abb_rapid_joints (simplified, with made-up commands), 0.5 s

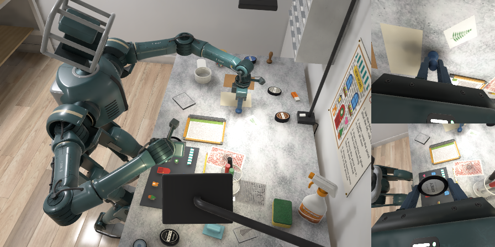R joints 108 70 -92 112 -45 71 -50, 395 -180 214, -1 71 -71, 100 1 -1, 69. L joints 93 27 -98 53 -84 86 26, 616 244 51, 1 0 -100, 1 -100 0, 21. Torso joints 270. Base. Camera 590 -864 1086, -14 67 -73, 98 19 -2
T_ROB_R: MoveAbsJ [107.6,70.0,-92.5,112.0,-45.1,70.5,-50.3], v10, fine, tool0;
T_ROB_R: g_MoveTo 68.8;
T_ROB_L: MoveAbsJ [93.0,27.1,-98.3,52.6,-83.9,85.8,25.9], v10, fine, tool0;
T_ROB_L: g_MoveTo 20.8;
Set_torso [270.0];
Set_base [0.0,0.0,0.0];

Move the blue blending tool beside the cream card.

T_ROB_R: g_MoveTo 62.1;
T_ROB_L: g_MoveTo 41.8;
Set_base [0.0,0.1,0.0];
